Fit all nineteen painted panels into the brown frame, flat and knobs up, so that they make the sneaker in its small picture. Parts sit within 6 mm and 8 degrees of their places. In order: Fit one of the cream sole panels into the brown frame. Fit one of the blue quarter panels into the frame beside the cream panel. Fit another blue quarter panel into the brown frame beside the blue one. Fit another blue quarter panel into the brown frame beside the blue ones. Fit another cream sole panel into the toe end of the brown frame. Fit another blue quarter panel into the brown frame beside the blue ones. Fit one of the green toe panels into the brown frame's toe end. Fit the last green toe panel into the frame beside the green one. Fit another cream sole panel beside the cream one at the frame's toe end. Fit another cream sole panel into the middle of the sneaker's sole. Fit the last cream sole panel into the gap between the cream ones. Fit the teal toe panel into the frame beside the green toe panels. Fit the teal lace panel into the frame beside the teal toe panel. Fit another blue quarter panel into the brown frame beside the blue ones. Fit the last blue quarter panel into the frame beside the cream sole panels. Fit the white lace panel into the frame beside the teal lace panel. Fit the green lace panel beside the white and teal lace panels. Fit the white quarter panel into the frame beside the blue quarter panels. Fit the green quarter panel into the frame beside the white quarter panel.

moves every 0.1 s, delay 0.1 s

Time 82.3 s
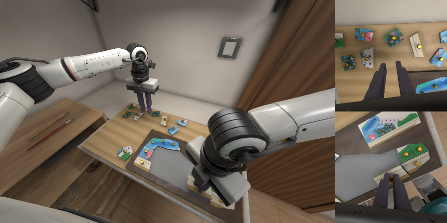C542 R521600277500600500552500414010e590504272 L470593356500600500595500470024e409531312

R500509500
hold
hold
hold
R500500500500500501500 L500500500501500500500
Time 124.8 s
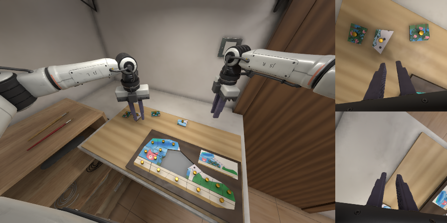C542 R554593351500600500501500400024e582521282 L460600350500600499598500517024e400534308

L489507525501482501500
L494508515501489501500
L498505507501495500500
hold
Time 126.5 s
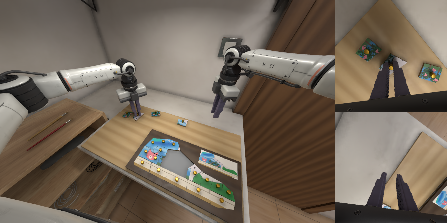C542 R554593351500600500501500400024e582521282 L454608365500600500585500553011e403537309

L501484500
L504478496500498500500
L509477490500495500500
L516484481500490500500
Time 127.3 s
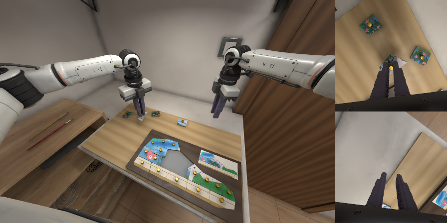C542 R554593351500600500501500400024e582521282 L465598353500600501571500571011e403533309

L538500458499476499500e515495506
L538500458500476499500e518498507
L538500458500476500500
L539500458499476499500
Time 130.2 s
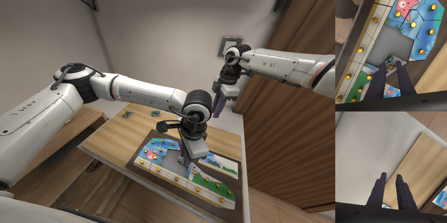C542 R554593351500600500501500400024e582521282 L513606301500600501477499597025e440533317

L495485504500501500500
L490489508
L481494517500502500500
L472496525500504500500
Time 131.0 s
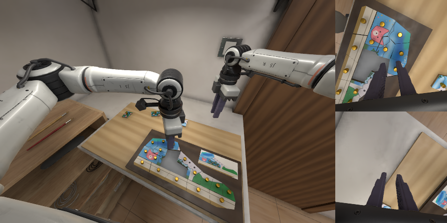C542 R554593351500600500501500400024e582521282 L496600316500600500485500599025e421532315

L456501539500505501500
L457499539501505501500
L457500538501506501500
L457500539500506501500
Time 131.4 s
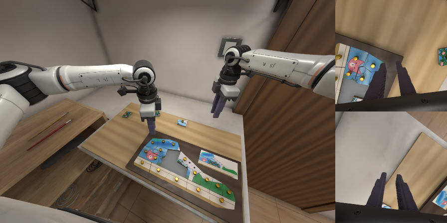C542 R554593351500600500501500400024e582521282 L477600333501600500494500600025e405532310

L457500539500506500500
L457500538501506500500
L457500538501506501500
L458500538500506501500
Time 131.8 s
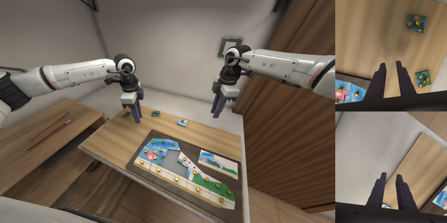C542 R554593351500600500501500400024e582521282 L458600350501600500503500600025e397533306

L463502534500505501500
L469504528501504500500
L478506520501503500500
L487507513
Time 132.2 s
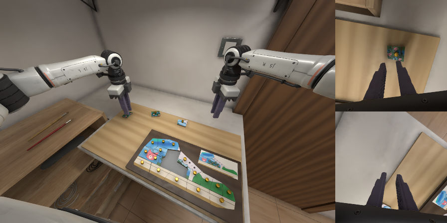C542 R554593351500600500501500400024e582521282 L441601365501600499510500599025e396534305

L495505506
L499502502501500501500
L500500500
hold
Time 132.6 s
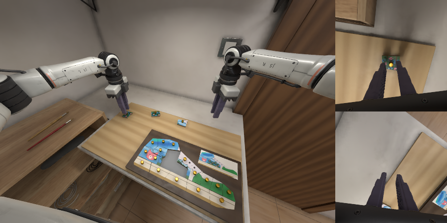C542 R554593351500600500501500400024e582521282 L437603368501600500512500599025e396535305

L500501500
L500507500
L500513500500501500500
L500513500
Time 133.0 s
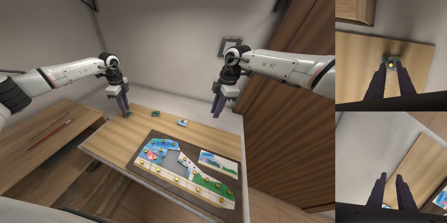C542 R554593351500600500501500400024e582521282 L437604368500600500512500599025e396535306

L501510500500500500476e501500501
hold
hold
L500500500
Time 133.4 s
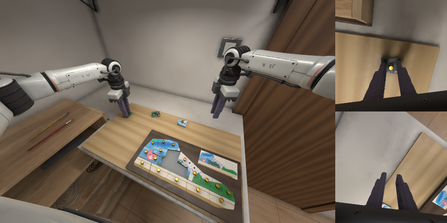C542 R554594351500600500501500400024e582521282 L438609368500600500512500599025e396537306

hold
hold
L499499500
L499492500
L501484499
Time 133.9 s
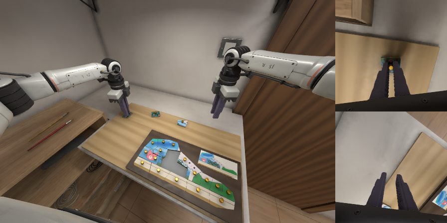C542 R554594351500600500501500400024e582521282 L438609368500600500512500599011e396537306

L505478496500498500500
L509477490500494500500
L516484481500489500500
L524493472499485500500
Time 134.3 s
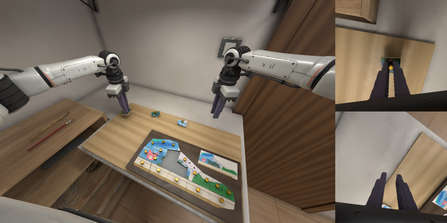C542 R554594351500600500501500400024e582521282 L440600366500600501508499600011e395533305

L532498465499480500500
L537500460499477500500
L539500457499476499500
L539500456499476499500e507496504
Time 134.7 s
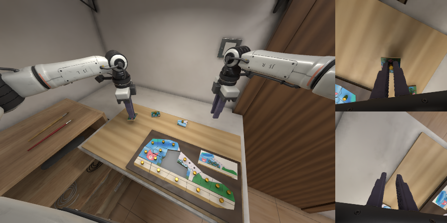C542 R554594351500600500501500400024e582521282 L453598352499600501479499598011e395533304

L539501457499476499500e510496506
L539500457499475499500e517495509
L539500457499475499500e519496510
L538500457500476500500
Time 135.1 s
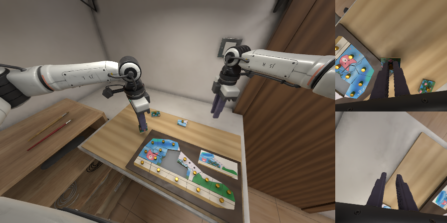C542 R554593351500600500501500400024e582521282 L470598333500600501445500584011e399530307

L538500457500476500500
L539500457499475499500
L539500458499475499500
L538500458499476499500
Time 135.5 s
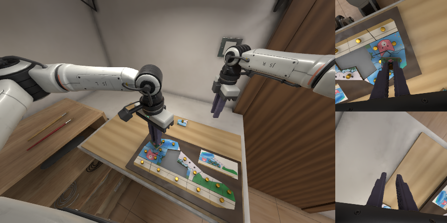C542 R554593351500600500501500400024e582521282 L487597314500600501419499558011e412529313

L534500462500478499500
L528501468500482500500
L519504479499487500500
L511509488499492499500
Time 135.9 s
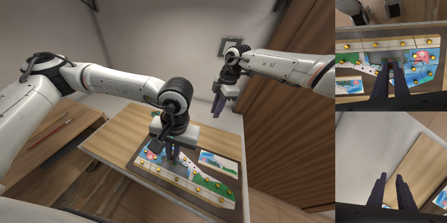C542 R554593351500600500501500400024e582521282 L502598297500600501404499530011e430527316

L505513494
L502514498500499500500
L500509500
hold
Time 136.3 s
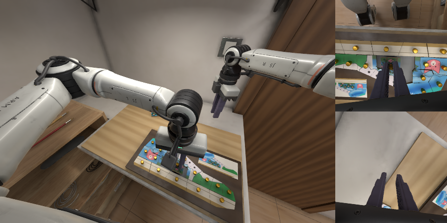C542 R554593351500600500501500400024e582521282 L505602294500600500403500523011e434530317

hold
L500500500
hold
L500504500
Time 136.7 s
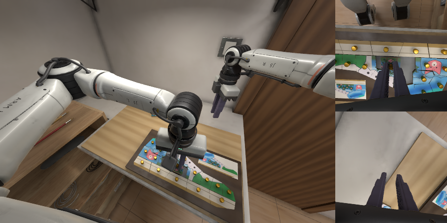C542 R554593351500600500501500400024e582521282 L505603294500600500402500522011e434530317

L501507500500500499500
L504505499
L506502497
L507501496e509498500
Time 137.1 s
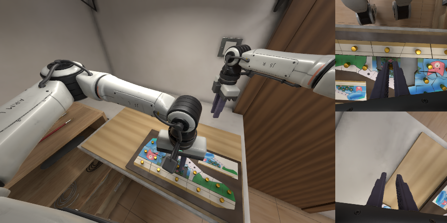C542 R554593351500600500501500400024e582521282 L506605294501600500402501522011e434531317

L507502496e508496500
L504502498e505498500
L501502499500500500513e502503500
R500500500500499500500 Le500502500
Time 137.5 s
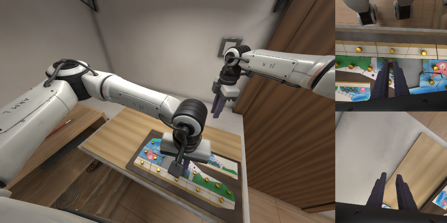C542 R554593351500600500501500400024e582521282 L508607292500600500403500522011e438531317

hold
hold
L500499500
L500492500
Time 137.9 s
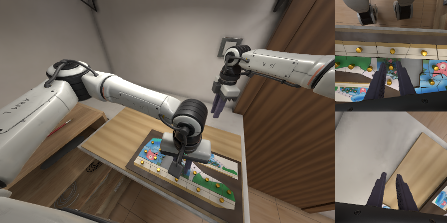C542 R554593351500600500502500400024e582521282 L508606292500600500403500522024e438531317

L500485501
L496485505
L491488511
L483493520
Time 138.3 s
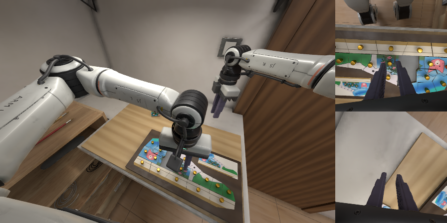C542 R554593351500600500502500400024e582521282 L507601294501600500402501522024e436529317

L476496529
L469498537
R499500501 L465499543
R494501501 L463500545
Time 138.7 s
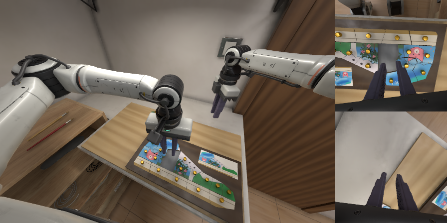C542 R554593351500600500502500400024e582521282 L496599308501600500403501522024e423529316

R486503500 L463501545
R474507501 L463501545
R462510502 L463500545
R451512502 L462500545e481499491
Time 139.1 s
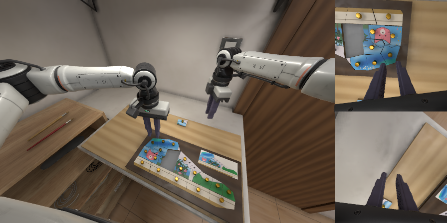C542 R545595352500600500502500400024e578522283 L479599328501600500403501522024e407531311

R445513502 L463500545
R449512502 L463499545
R457509502 L464499544
R470507502 L468496540
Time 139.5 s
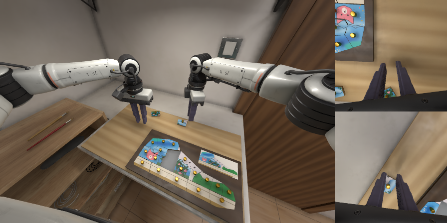C542 R523600352500600500502500400024e562526288 L463599347501600499403501522024e399531307

R482506501 L473492533
R493504500 L481486523
R498501500 L489483514
L496489507
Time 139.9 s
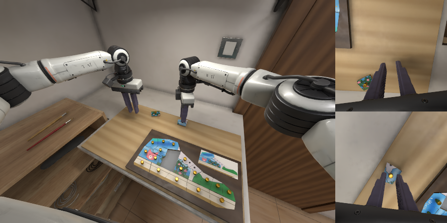C542 R516602353500600500502500400024e554529288 L452595360501600500403501522024e398530307

hold
hold
hold
R501508501
R501514501500501500500
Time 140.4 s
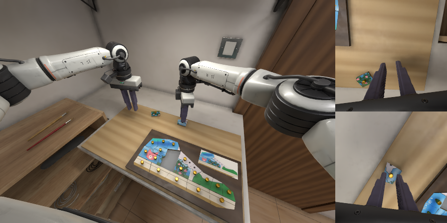C542 R516602353500600500502500400024e554528288 L451593361501600500403501522024e399529307

R500514500
R500509500
R500505500
hold
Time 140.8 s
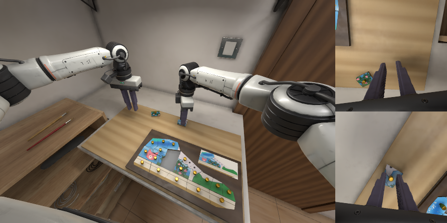C542 R516607353500600500501500400024e554531288 L451593361501600500403501522024e399529307

hold
R500499500500500500476
hold
hold
hold
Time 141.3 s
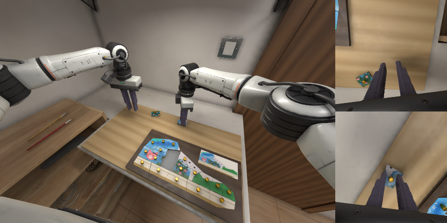C542 R516608353500600500501500400024e554532289 L451593361501600500403501522024e399529307

hold
hold
R500499500
R500492500
R499484499
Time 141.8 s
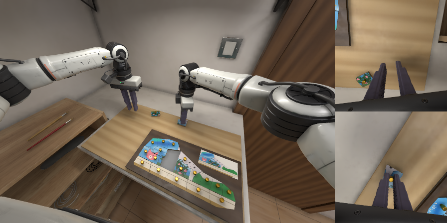C542 R516607353500600500501500400011e554531289 L451593361501600500403501522024e399529307

R498478494
R496478488
R493484477e519479496
R490493466e523479495
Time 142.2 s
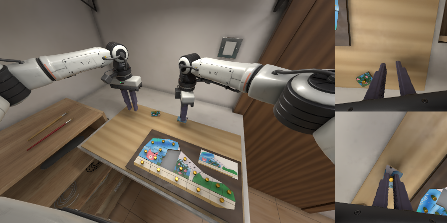C542 R515598349500600501501501400011e557526288 L451593361501600500403501522024e399529307

R487498456499501500500
R484499449
R483500446499501501500
R484500447
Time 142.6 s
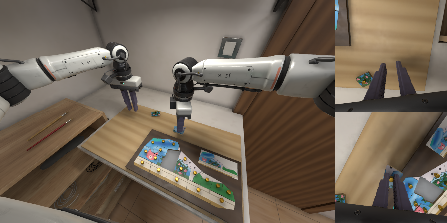C542 R509597329500600501500501400011e567517285 L451593361501600500403501522024e399530307

R486500453499501500500
R487501461
R491505472
R494509483
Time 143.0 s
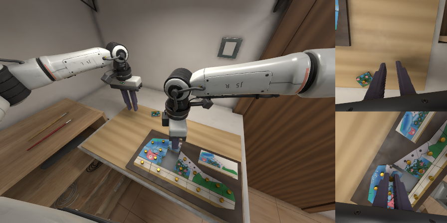C542 R503598312500600501499501400011e571512283 L451593361501600500403501522024e399529307

R497513493e497502501
R499514498
R500509500
hold
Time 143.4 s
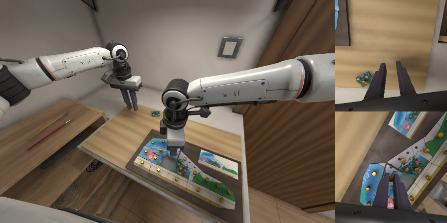C542 R502602307500600500499500400011e570513283 L451593361501600500403501522024e399529307

hold
hold
R500503500 L500500500500500501500
R500506500
R500506501500501500500
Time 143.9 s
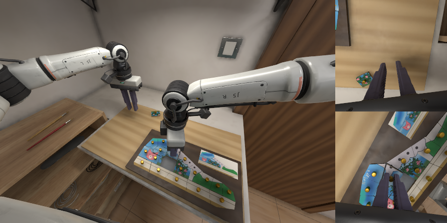C542 R502604307500600500499500400011e570513284 L451593361500600500403500522024e399529307

R499504502
R499503502
R500502501500500500513
R500501500
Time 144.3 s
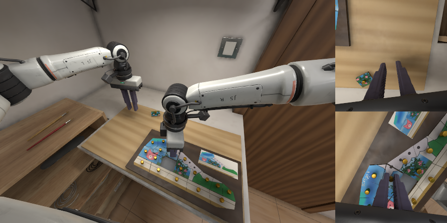C542 R502606307500600500498500400011e569515284 L451593361500600500403500522024e399529307

hold
hold
hold
hold
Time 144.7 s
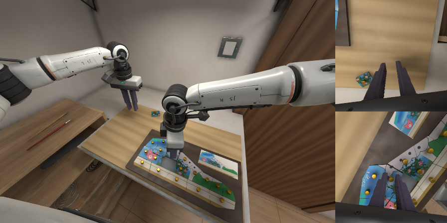C542 R502606308500600500498500400019e569515284 L451593361500600500403500522024e399529307

R500498500 L501500500
R500492500 L506502502500499500500
R501485500 L515505505500496500500
R506485501 L529510510500492500500
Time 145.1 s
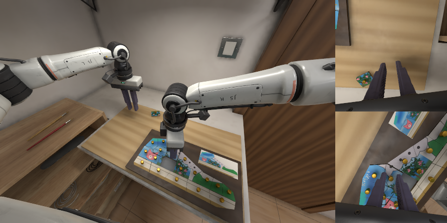C542 R502605308500600500498500400024e569514284 L452593361500600500402500522024e400529308

R512489502 L541514513500489500500
R523493505 L546516515500487500500
R533496507 L544515515500488500500
R543498509 L533511511501491500500
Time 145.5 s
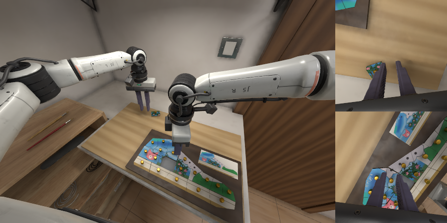C542 R507599309500600500498500400024e575512282 L468599367500600499400500506024e415532314

R549499510 L520507507501494500500
R551500510 L508503503
R551501511e531501483 L502502501
R551500511
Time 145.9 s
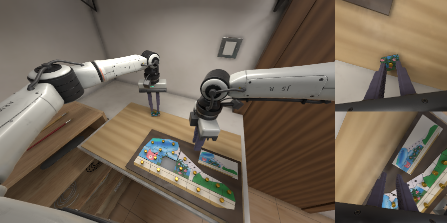C542 R528599313500600500498500400024e591513275 L478602370500600499400500496024e426533316

R550499511 L500500500
R545497509
R538492508
R526486506
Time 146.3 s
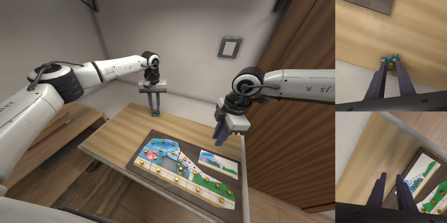C542 R549599318499600500498500400024e603514267 L478603370500600500400500497024e426534316

R515484503
R507489501
R502496501
hold
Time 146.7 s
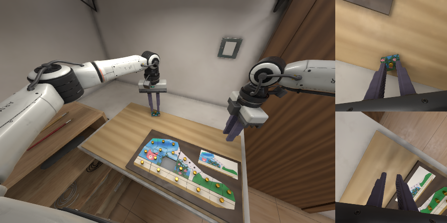C542 R557593319500600500498500400024e607513264 L478603370500600500400500497024e426533316

hold
L500507501
L500514501
L500514500
